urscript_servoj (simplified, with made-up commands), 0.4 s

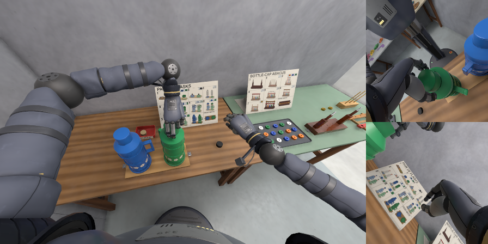R joints 14 61 -39 126 -22 -22 58, 526 -177 1036, 74 19 -65, 47 54 70, 1, tips 15 35 124, 16 59 125, 6 44 74, -10 40 66, -21 39 60. L joints 93 25 -93 88 123 -97 -107, 450 79 1074, 10 0 -99, 98 15 10, 69, tips 15 -4 124, 24 -89 125, 6 -89 125, -10 -40 66, -22 -39 60. Torso joints 772. Base. Camera 128 6 1480, 65 5 -76, 7 -100 0
right: servoj([0.2388, 1.0587, -0.6820, 2.1937, -0.3800, -0.3768, 1.0198])
right: rq_move(252)
right: set_thumb([0.015, 0.035, 0.124])
right: set_index([0.016, 0.059, 0.125])
right: set_middle([0.006, 0.044, 0.074])
right: set_ring([-0.010, 0.040, 0.066])
right: set_little([-0.021, 0.039, 0.060])
left: servoj([1.6265, 0.4388, -1.6290, 1.5426, 2.1453, -1.6939, -1.8670])
left: rq_move(71)
left: set_thumb([0.015, -0.004, 0.124])
left: set_index([0.024, -0.089, 0.125])
left: set_middle([0.006, -0.089, 0.125])
left: set_ring([-0.010, -0.040, 0.066])
left: set_little([-0.022, -0.039, 0.060])
set_torso([0.772])
set_base([0.000, 0.000, 0.0000])

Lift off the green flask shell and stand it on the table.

right: servoj([0.2400, 1.0553, -0.6844, 2.1910, -0.3810, -0.3762, 1.0181])
right: set_index([0.016, 0.059, 0.126])
right: set_middle([0.006, 0.043, 0.074])
right: set_little([-0.021, 0.039, 0.059])
left: servoj([1.7279, 0.3061, -1.7683, 1.5335, 2.0788, -1.8459, -2.4282])
left: set_thumb([0.015, -0.005, 0.124])
left: set_middle([0.006, -0.090, 0.125])
left: set_ring([-0.010, -0.041, 0.065])
left: set_little([-0.021, -0.039, 0.060])
set_torso([0.773])
set_base([0.000, 0.000, -0.0001])
